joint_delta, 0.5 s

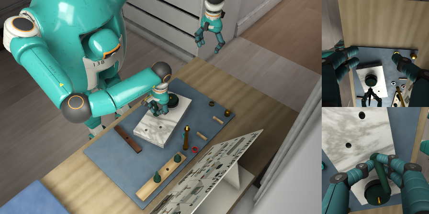R joints 81 25 -69 92 80 -92 -99, 395 22 81, -13 0 -99, -99 0 13, 3, tips 0 -9 144, 12 10 145, -12 11 145. L joints 88 92 -73 118 -80 83 46, 398 336 222, 0 0 -100, 100 1 0, 59, tips 0 39 145, 12 -38 146, -12 -38 147. Torso joints 469. Base. Camera 915 -479 980, -45 45 -77, 73 69 -2

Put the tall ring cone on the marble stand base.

R490496492493489510495497t500517491i500488495m500487494 L500500500500500500500501t500500500i500500500m500499500
